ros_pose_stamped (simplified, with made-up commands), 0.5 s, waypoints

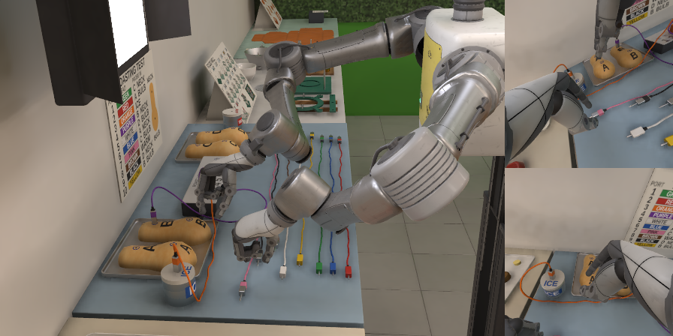R 618 197 166, 19 44 -88, 95 -30 6, 12, tips 15 31 134, 17 71 136, 7 47 79, -11 43 71. L 509 280 99, 0 -24 -97, -100 1 0, 12, tips 15 -30 134, 16 -71 136, 7 -47 80, -11 -43 71. Base. Camera 359 1365 801, 12 -90 -41, -99 -11 -5
right_pose: {position: {x: 0.6180, y: 0.1968, z: 0.1663}, orientation: {x: -0.779, y: -0.577, z: -0.213, w: 0.122}}
right_gripper: {position: 0.0118}
right_thumb: {thumb_x: 0.0153, thumb_y: 0.0307, thumb_z: 0.1343}
right_index: {index_x: 0.0165, index_y: 0.0708, index_z: 0.1355}
right_middle: {middle_x: 0.0069, middle_y: 0.0467, middle_z: 0.0794}
right_ring: {ring_x: -0.0107, ring_y: 0.0432, ring_z: 0.0712}
left_pose: {position: {x: 0.5094, y: 0.2802, z: 0.0988}, orientation: {x: 0.698, y: -0.706, z: 0.087, w: 0.086}}
left_gripper: {position: 0.0125}
left_thumb: {thumb_x: 0.0152, thumb_y: -0.0303, thumb_z: 0.1345}
left_index: {index_x: 0.0161, index_y: -0.0709, index_z: 0.1358}
left_middle: {middle_x: 0.0069, middle_y: -0.0469, middle_z: 0.0797}
left_ring: {ring_x: -0.0107, ring_y: -0.0433, ring_z: 0.0715}
base: {forward: 0.0000, left: 0.0000, turn_left: 0.000}

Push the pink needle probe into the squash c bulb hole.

right_pose: {position: {x: 0.5579, y: 0.0866, z: 0.1711}, orientation: {x: -0.772, y: -0.624, z: -0.116, w: 0.030}}
right_thumb: {thumb_x: 0.0154, thumb_y: 0.0307, thumb_z: 0.1344}
right_index: {index_x: 0.0167, index_y: 0.0701, index_z: 0.1357}
right_middle: {middle_x: 0.0062, middle_y: 0.0467, middle_z: 0.0799}
right_ring: {ring_x: -0.0107, ring_y: 0.0437, ring_z: 0.0707}
left_pose: {position: {x: 0.5155, y: 0.2785, z: 0.0915}, orientation: {x: 0.703, y: -0.711, z: 0.018, w: 0.017}}
left_gripper: {position: 0.0123}
left_thumb: {thumb_x: 0.0154, thumb_y: -0.0300, thumb_z: 0.1346}
left_index: {index_x: 0.0158, index_y: -0.0705, index_z: 0.1357}
left_middle: {middle_x: 0.0068, middle_y: -0.0471, middle_z: 0.0799}
left_ring: {ring_x: -0.0107, ring_y: -0.0433, ring_z: 0.0716}
